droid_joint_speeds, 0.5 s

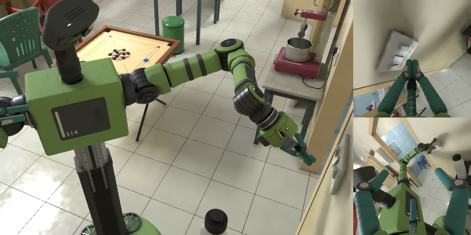R joints 67 42 4 126 -54 74 13, 283 -109 1533, 4 100 -7, 100 -5 -9, 102. L joints -15 105 25 109 -123 75 43, 517 535 1320, 59 55 -59, 37 -84 -40, 2. Torso joints 885. Camera 951 1 1990, -71 26 -66, 35 94 -1

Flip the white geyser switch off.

[0.00, 0.00, 0.00, -0.01, 0.00, 0.00, -0.01, 0.00, -0.10, 0.07, 0.00, -0.11, 0.03, -0.11, 0.01, 1.00, 0.000]
